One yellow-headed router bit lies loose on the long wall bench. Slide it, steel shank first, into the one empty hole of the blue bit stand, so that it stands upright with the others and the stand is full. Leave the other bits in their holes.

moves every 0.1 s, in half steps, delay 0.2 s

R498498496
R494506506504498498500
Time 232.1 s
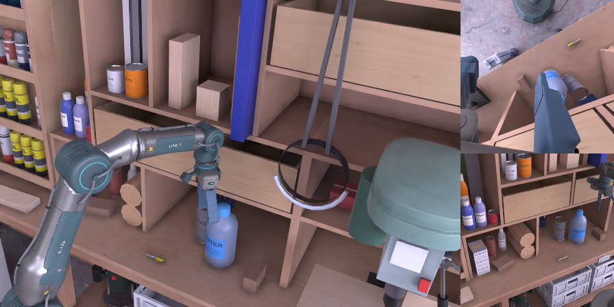C530 R495715530500600499467501594090e425642468

R490518520510496495500
R483532539518492490500
R478544552524488487500
R470554564529486483500
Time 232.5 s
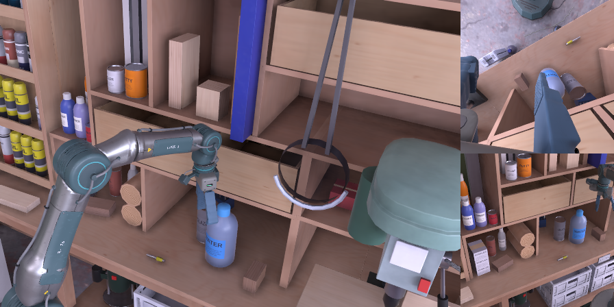C530 R494718533502600504465497594090e424641467

R467560569532486482500
R466560571534486479500
R466560571532486478500
R462560570532488475500
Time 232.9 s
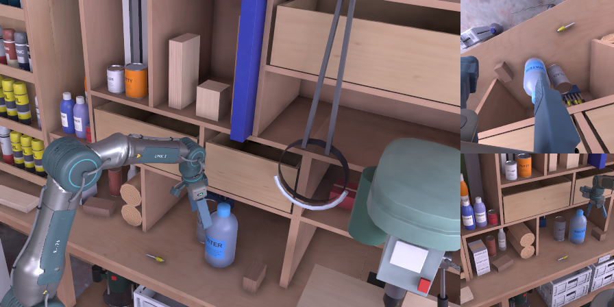C530 R489729547512597523455484588090e419639466

R461560572532490475500
R460558569531490472500
R460556565529492471500
R461554563526494469500
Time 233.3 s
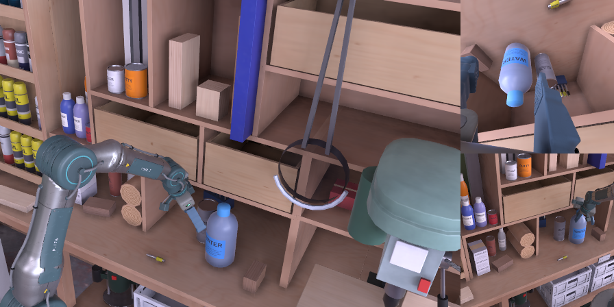C530 R482742562524586544445475579090e415639467

R462552561525496466500
R463548560522496464500
R469544554520500463500
R477540549519502462500
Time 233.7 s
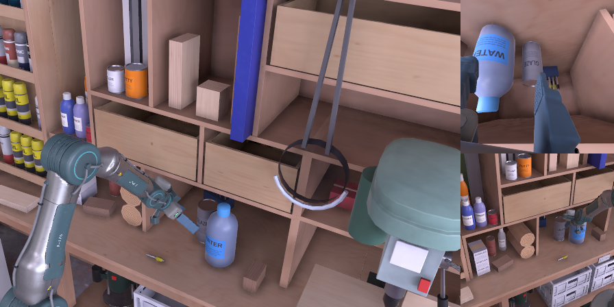C530 R475754575539570560435475572090e415641475

R486538543516502463500
R494534536514504462500
R505530534512504461500
R512526526510506464500
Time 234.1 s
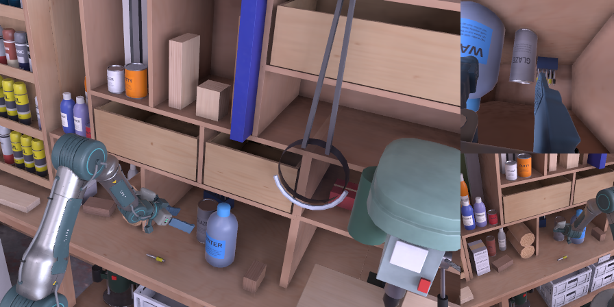C530 R471762585555551566430485570090e415649491

R518520520510506469500
R518512513508504475500
R514508508505502480500
R505504503503502488500
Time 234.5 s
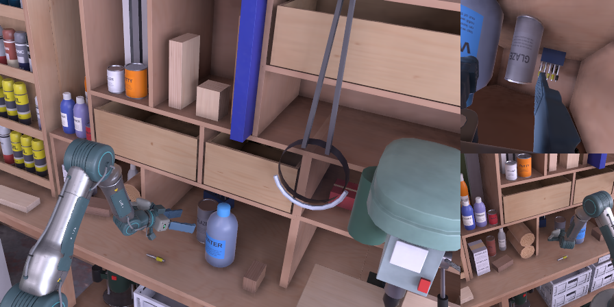C530 R474768591568532566431496572090e416661506

R500500500
hold
hold
hold
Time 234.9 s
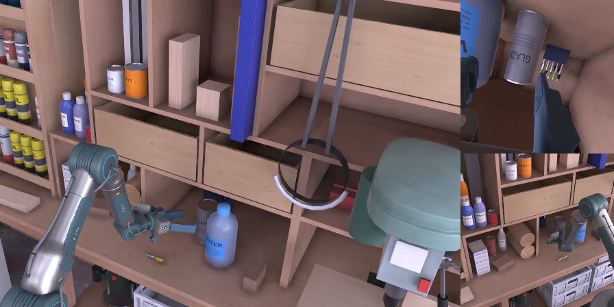C530 R475769592570526566431500573090e417666511

hold
hold
hold
R499494494
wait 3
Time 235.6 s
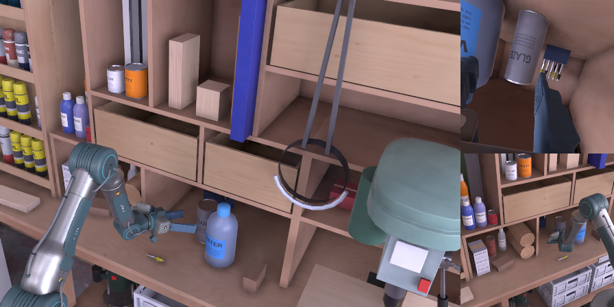C530 R475769591570526566431500573090e417666511

R515500514
R531502530
R542504542
R542504542
R539500536
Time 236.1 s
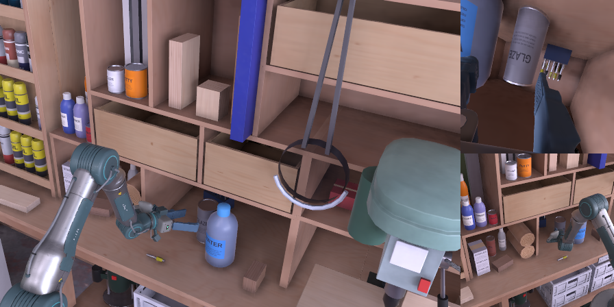C530 R478769594570526566431500573090e419667512

R536498534
R533496530
R532496529
R529496525
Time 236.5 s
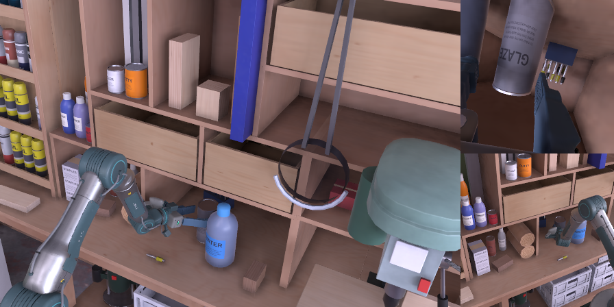C530 R487770603570526566431500573090e423672514

R524496522
R514496511
hold
hold
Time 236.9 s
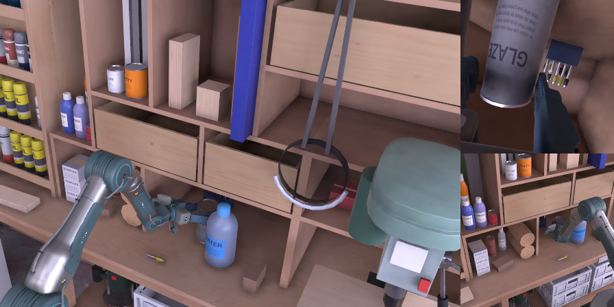C530 R493770609570526566431500573090e426675516

R498496496500500500460
R499496497500500500460
R499496497500500500460
hold
hold
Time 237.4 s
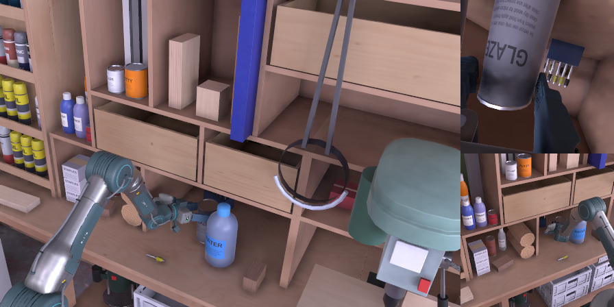C530 R494770609570526566431500573090e426675516

hold
R497498498500500500460
R498498499500500500490
R498498499500500500490
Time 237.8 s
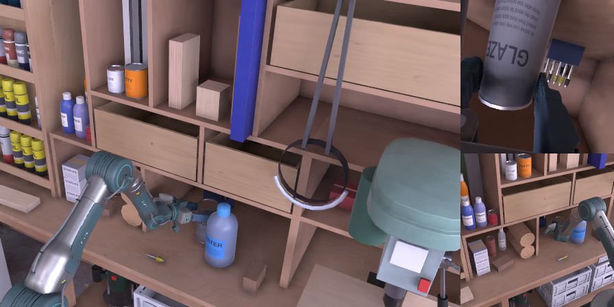C530 R494770609570526566431500573086e426675516

R498498499500500500490
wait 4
R485484491
R470472479
R450464462
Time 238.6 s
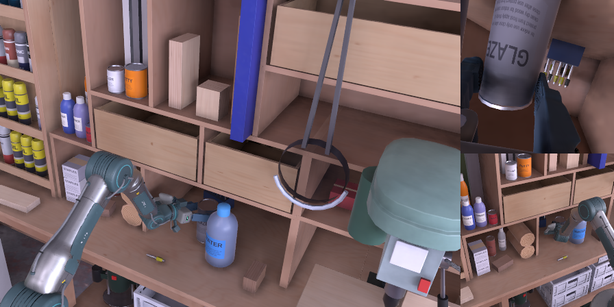C530 R494770609570526566432500573085e426675516

R440466449
R432472442
R432476442
R431478444
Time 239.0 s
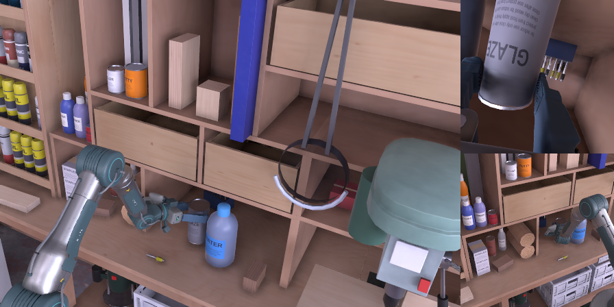C530 R483766602570527566431499573085e421668512

R430480443
R425480450
R419480460
R414484476
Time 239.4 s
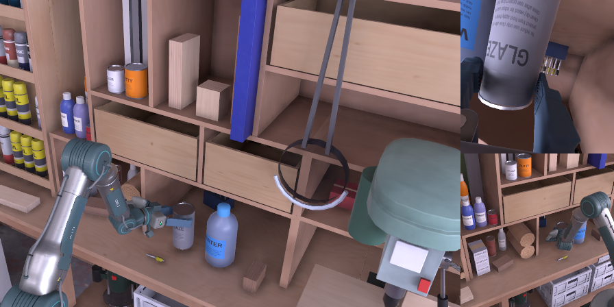C530 R469763590570527566431499573085e413661508

R411488488
R409490503
R409492510
R409492515
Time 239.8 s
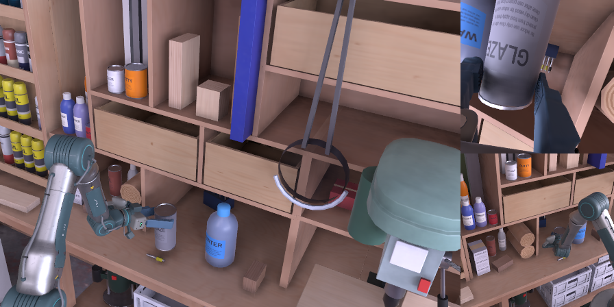C530 R452762586570527566432500573085e403657506

R409492515
R409494515
R409494515
R411494516
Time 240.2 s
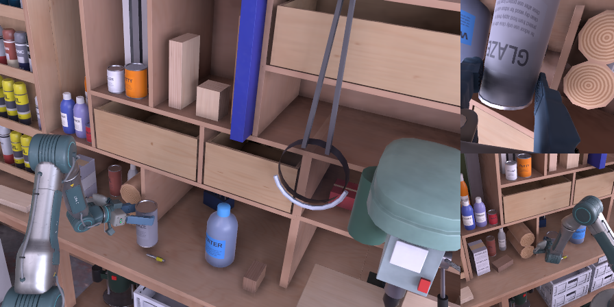C530 R434761589571527566432500573085e392658507

R411494516
R411494516
R409494515
R410494513
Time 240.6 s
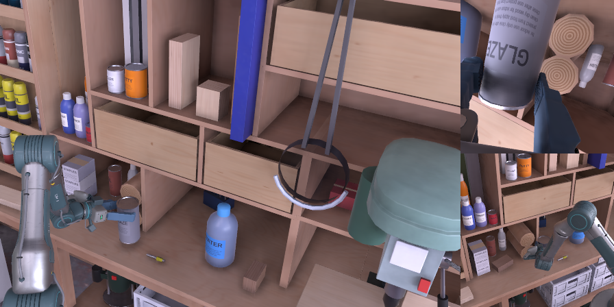C530 R416761593571526566432500573085e381659507

R410494513
R412494514
R411496516
R412498514
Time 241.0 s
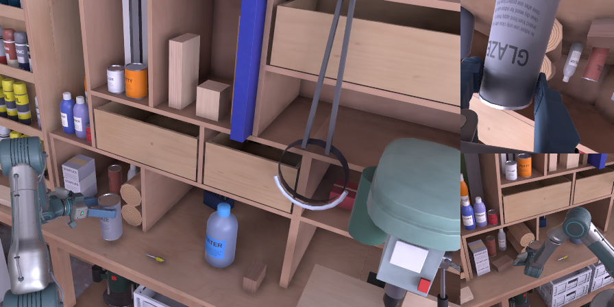C530 R398761596571526566432500573085e370662508

R416502512
R431514509
R448528508
R466532505
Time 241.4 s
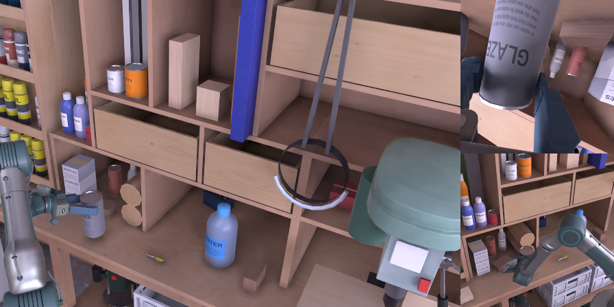C530 R381762599571526566432500573085e360666508

R479526504
R489514498
hold
hold
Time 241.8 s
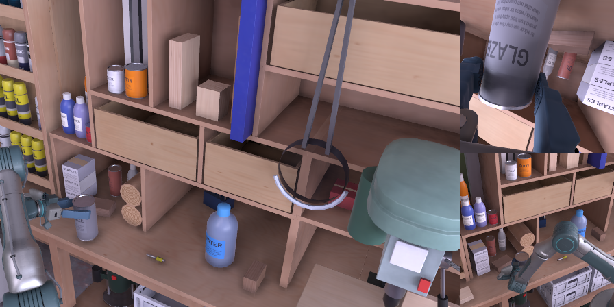C530 R374769601570526566432499573085e354673511

hold
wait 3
R501496498
R501498498
R499500497
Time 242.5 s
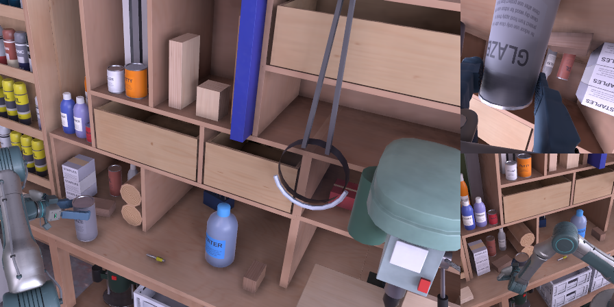C530 R374769601570526566431500573085e354673511

R499500497
R499500497
R499494497
hold
hold
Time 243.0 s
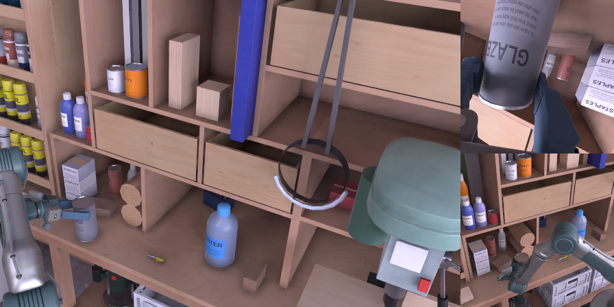C530 R374770601570526566431500573085e354674512

hold
hold
hold
R502498497500500500510
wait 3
R497498493
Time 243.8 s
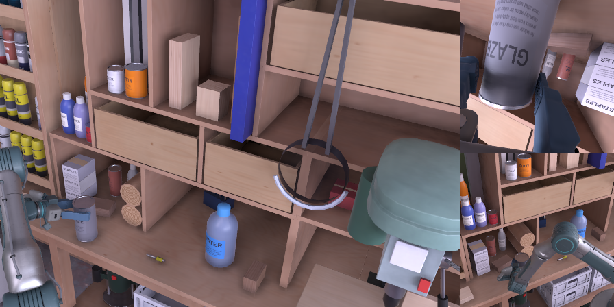C530 R374770601570526566431499573090e354674511

R481498481
R463496465
R441492447
R435480437499498502500
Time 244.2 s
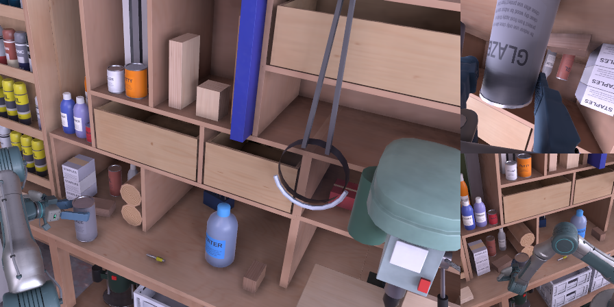C530 R373770600570526566431500573090e353674511

R456452442499486509500
R489426456500476519500
R518414471500470523500
R537422483499468525500
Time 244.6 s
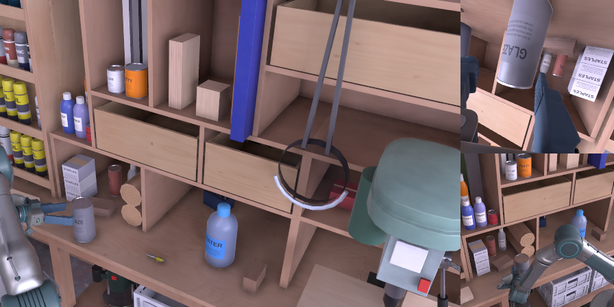C530 R361766589567528569429499570090e348668502

R559440492495468523500
R582456496494468522500
R601474496491472518500
R611492495489476514500
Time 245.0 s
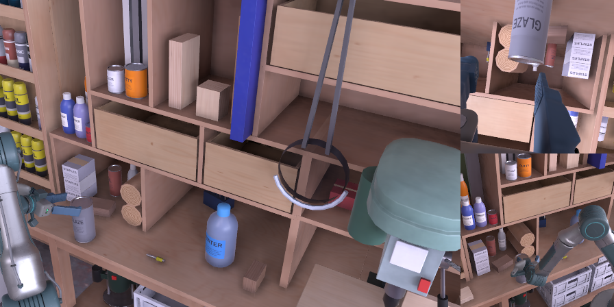C530 R368751585545538581416486553090e366648487

R614508495486482508500
R613518492485486505500
R611528491485490502500
R611536491485492502500
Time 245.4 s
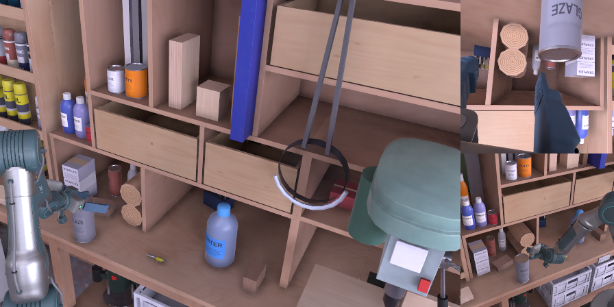C530 R389749584526548584410480539090e384640478

R608540496484492500500
R607540502485494498500
R605542513488494497500
R603542523490494496500
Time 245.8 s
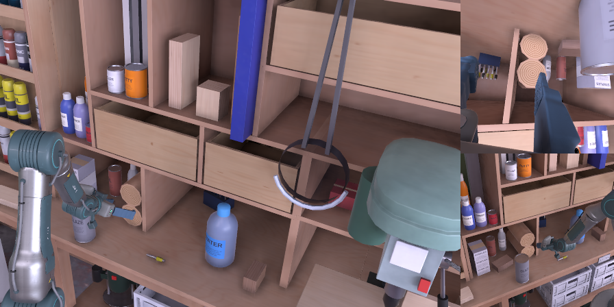C530 R412756583519557580408483535090e396640479

R600542536493494496500
R597540545494496494500
R590538555497496493500
R586536562499494494500
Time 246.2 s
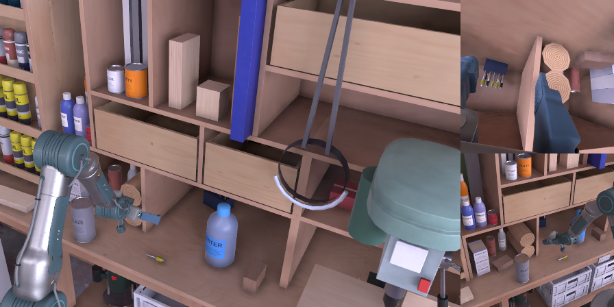C530 R433766588517563576406487532090e407646488

R583534567501494494500
R582534569503494495500
R580534572504494493500
R579534574506494494500
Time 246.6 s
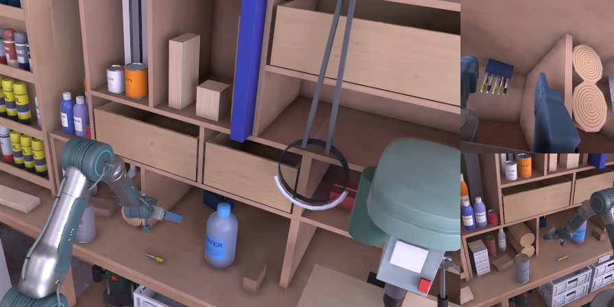C530 R451774601516564575404491528090e419656500

R575534577506494494500
R574534578507494493500
R573532580508494491500
R570532578508496491500
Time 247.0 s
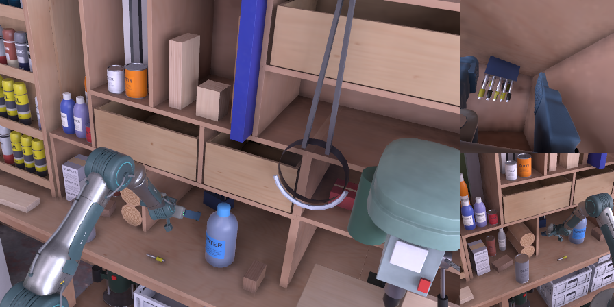C530 R468782616514562577403493523090e430670510

R559528572508496491500
R549522561509496494500
R536514545508498495500
R523508531505500496500
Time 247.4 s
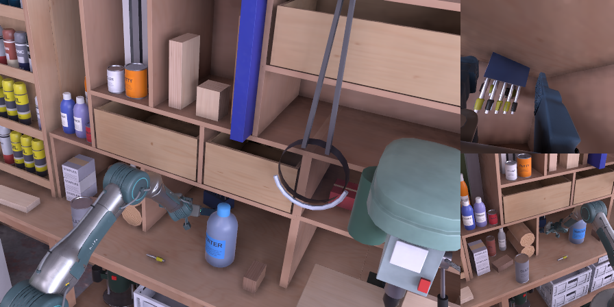C530 R483790631515558580402498520090e438688518

R507500516
R499496506504500498500
hold
hold
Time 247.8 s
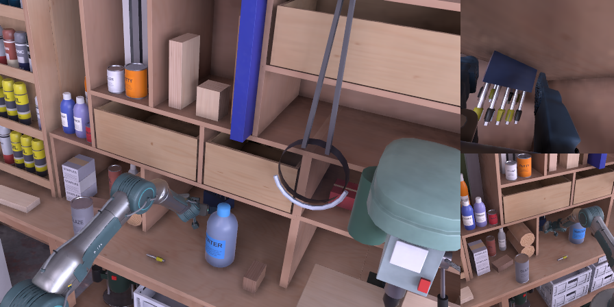C530 R489793638515555582402500519090e442697521

R497496498500500500500
hold
R498496499
R507498504
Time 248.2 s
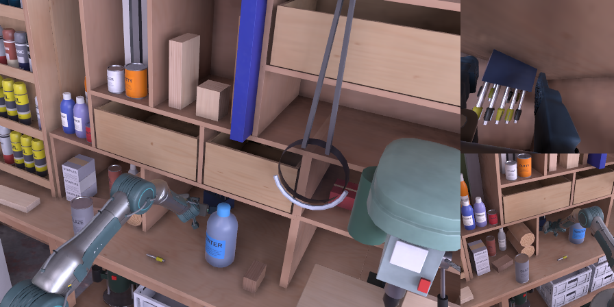C530 R489793639516554582402500519090e441697521

R514500511
R521502523
R523504531
R522502532
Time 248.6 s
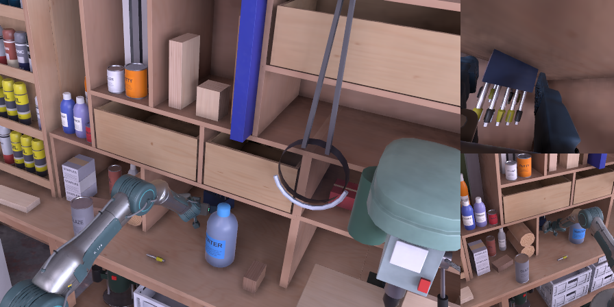C530 R491793640516555582402500519090e442699522

R517500527
R509498520
R502496513
R491496504500498500500
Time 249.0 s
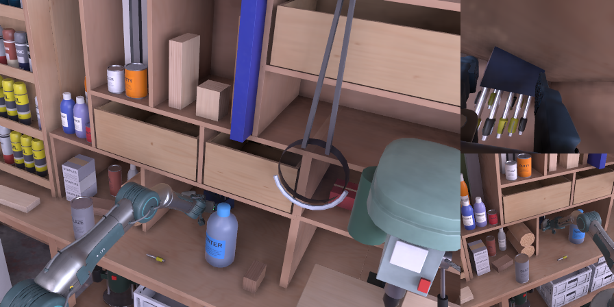C530 R495795647515555582402500518090e444708524

R482494496500496500500
R473496490502494501500
R468496487503492499500
R463498487501488498500
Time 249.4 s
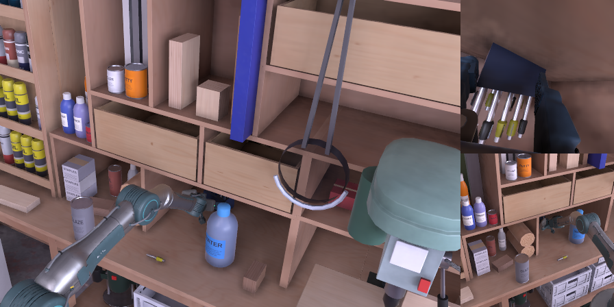C530 R495795649514555582402500517090e444709525

R462498486500486500500
R459496487500486500500
R458496488500486500500
R458496493500486500500
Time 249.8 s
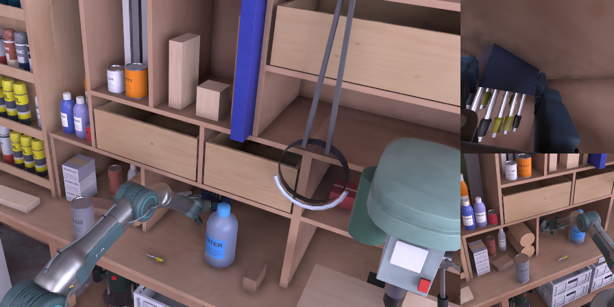C530 R488795647509554584401500510090e443706524

R459498494500486500500
R460498497500486500500
R462498498500486500500
R462496500499486502500
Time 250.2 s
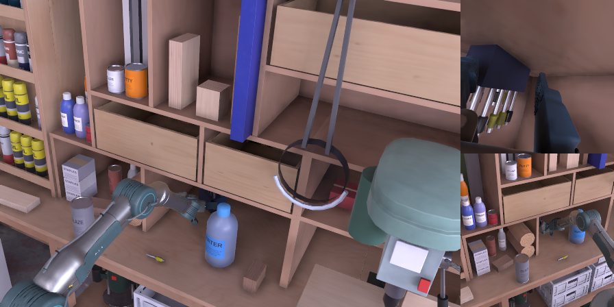C530 R481795646501554584400500502090e441703524

R466496502499486502500
R470496503500488500500
R477498503500490500500
R483496501
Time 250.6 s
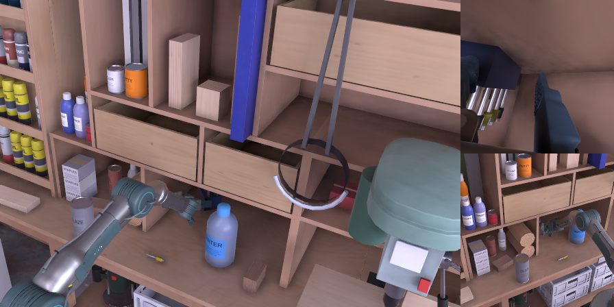C530 R474795646494555584400500492090e440703524

R490496501500496500500
hold
hold
hold
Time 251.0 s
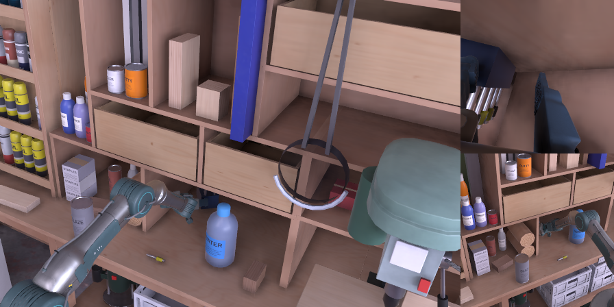C530 R470795647490555583401500488090e440703525

R502498492
R510498492500496500500
R525498494500498500500
R539498498
R550498503502502501500
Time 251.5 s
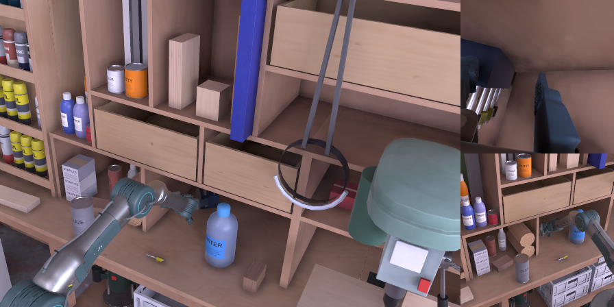C530 R471795647489555583401500487090e440704525

R558496505
R555496506501502498500
R545496507
R530496509500500500500
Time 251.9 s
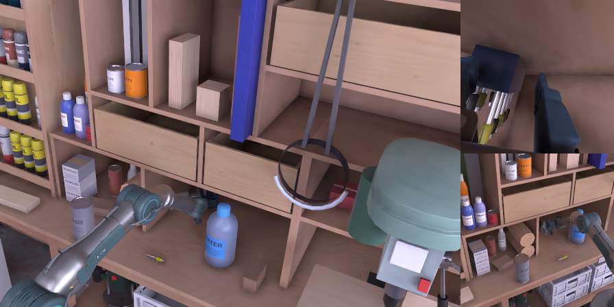C530 R481795648489554583401499488090e445710524

R515496509500498500500
R504494509502494501500
R498496508503494499500
R497496505501494498500
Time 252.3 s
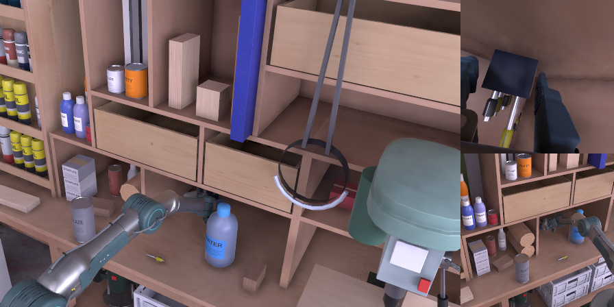C530 R488795650489555583401500487090e448718524

R495496504
R496494502500498500500
hold
hold
